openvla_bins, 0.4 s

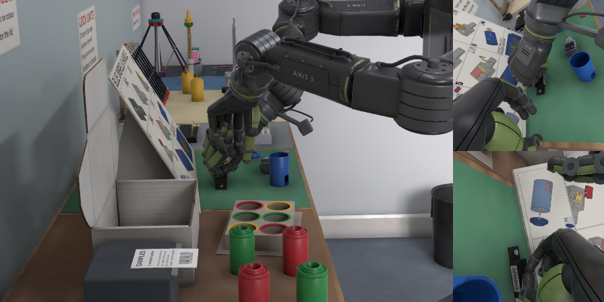R -15 50 1527, -31 79 53, -74 14 -65, 0, tips 17 39 107, 19 53 108, 6 44 72, -10 40 64, -22 39 58. L 26 3 1369, 2 96 28, 43 24 -87, 27, tips 15 -26 124, 23 -68 125, 7 -68 125, -10 -40 66, -22 -39 60. Base. Camera 486, -2 -96 -28

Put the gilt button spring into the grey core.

132 113 126 127 128 127 0 129 127 128 128 128 128 128 128 128 128 128 128 128 128 128 128 127 131 127 127 131 74 128 128 128 128 128 128 128 128 128 128 128 128 128 128 128 128 128 128
